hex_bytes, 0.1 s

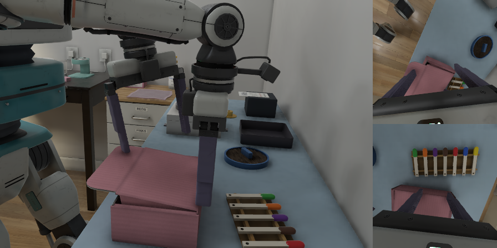R 45 264 489, 0 100 0, -11 0 -99, 80. L -51 234 632, 20 98 -3, 86 -17 48, 128. Base. Camera 344, 1 31 95, 100 -5 0

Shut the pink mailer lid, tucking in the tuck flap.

80680580C800800800604800800800800800800000800800800
